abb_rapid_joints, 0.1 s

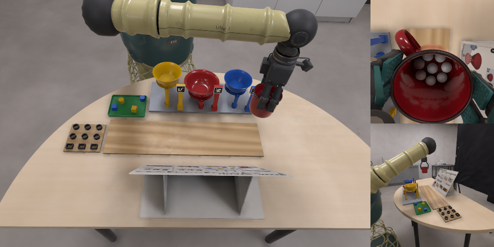R joints 120 12 77 77 -61 -91 10, 778 109 282, 1 0 -100, 79 -62 1, 83. Torso joints 417. Camera 1148 -331 827, -53 24 -81, 36 93 4
MoveAbsJ [120.0,12.5,77.1,77.3,-60.9,-90.6,9.8], vmax, fine, tool0;
g_MoveTo 83.3;
Set_torso [416.9];

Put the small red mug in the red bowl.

MoveAbsJ [122.5,16.1,77.8,85.6,-59.2,-90.3,14.9], vmax, fine, tool0;
g_MoveTo 74.0;
